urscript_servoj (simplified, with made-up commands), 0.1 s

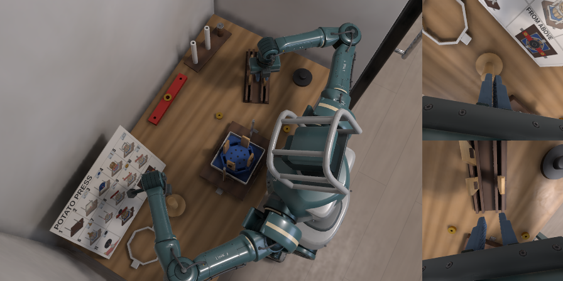R joints 107 78 -94 124 -80 98 -79, 347 -324 156, 0 1 -100, -82 -58 -1, 24. L joints 127 53 -125 106 -70 81 75, 439 272 152, -1 1 -100, 51 -86 -1, 5. Torso joints 339. Base. Camera 97 436 1607, 19 -28 -94, -87 -50 -3
right: servoj([1.8723, 1.3664, -1.6479, 2.1708, -1.3892, 1.7065, -1.3721])
right: rq_move(199)
left: servoj([2.2141, 0.9219, -2.1903, 1.8483, -1.2266, 1.4098, 1.3111])
left: rq_move(244)
set_torso([0.339])
set_base([0.000, 0.000, 0.0000])

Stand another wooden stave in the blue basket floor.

right: servoj([1.8489, 1.4642, -1.6422, 2.1062, -1.4325, 1.7227, -1.3957])
left: rq_move(238)
set_base([0.000, 0.000, 0.0001])
